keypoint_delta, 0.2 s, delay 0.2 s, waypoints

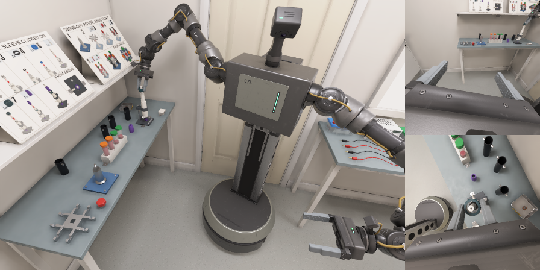R -357 578 1207, -18 91 -39, -91 0 42, 35. L 351 598 320, -95 20 26, 30 20 93, 110. Base. Camera 828, 3 61 79, 100 -4 0

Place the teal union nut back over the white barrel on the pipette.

R484525505526501508536501473 L500500500 B500500500
